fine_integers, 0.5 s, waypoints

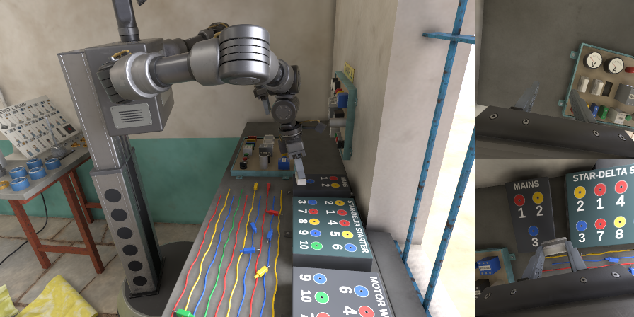R 547 -301 120, 20 -3 -98, -15 -99 0, 41. L 563 298 147, 20 -5 -98, -27 -96 0, 60. Base. Camera 313 -1071 555, 5 90 -43, 99 -10 -8
54748,-30113,11989,31002,-2359,3181,4086,56332,29839,14682,30704,-4185,3193,5971,0,0,0

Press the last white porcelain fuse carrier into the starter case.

56765,-13973,11969,30924,7284,3175,3028,56322,29857,14652,30697,-4181,3189,5971,2,0,0
